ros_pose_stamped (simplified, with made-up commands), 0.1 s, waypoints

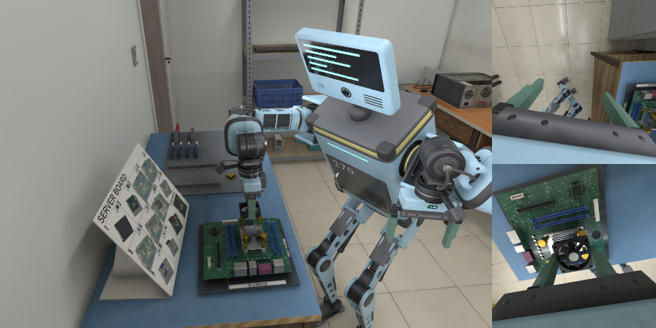R 555 -31 144, 0 0 -100, -48 -88 0, 59. L 380 379 225, -1 1 -100, 71 -71 -1, 110. Base. Camera 1043 647 751, -50 -72 -48, -82 58 -1
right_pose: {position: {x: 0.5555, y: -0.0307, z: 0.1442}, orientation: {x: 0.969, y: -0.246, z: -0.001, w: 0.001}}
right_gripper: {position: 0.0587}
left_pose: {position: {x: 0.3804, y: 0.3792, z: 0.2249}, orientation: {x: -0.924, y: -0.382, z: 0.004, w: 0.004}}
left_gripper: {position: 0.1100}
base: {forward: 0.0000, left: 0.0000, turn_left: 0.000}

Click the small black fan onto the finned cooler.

right_pose: {position: {x: 0.5629, y: -0.0090, z: 0.1107}, orientation: {x: 0.969, y: -0.249, z: 0.000, w: -0.005}}
right_gripper: {position: 0.0488}
left_pose: {position: {x: 0.3804, y: 0.3787, z: 0.2251}, orientation: {x: -0.924, y: -0.382, z: 0.004, w: 0.004}}
base: {forward: 0.0000, left: 0.0001, turn_left: 0.000}
